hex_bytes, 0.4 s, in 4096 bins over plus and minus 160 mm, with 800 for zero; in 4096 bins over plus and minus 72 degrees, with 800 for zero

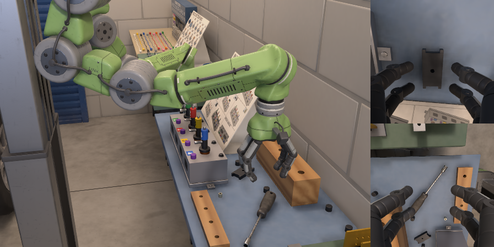R 179 484 811, 0 100 0, -98 0 -19, 55, tips 19 -36 147, 18 36 147, -18 35 147, -18 -36 146. L -3 642 1546, 0 100 0, -22 0 98, 55, tips 18 35 146, 18 -35 146, -18 -35 146, -18 36 146. Base. Camera 682, -1 41 91, 100 2 0

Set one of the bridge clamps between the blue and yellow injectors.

7FB8007FB8008008008DF80080080080080080080080080080080080080E7F9925800800800D9F80077D7E88008A37DB8008A37DB80075E7DB800800800
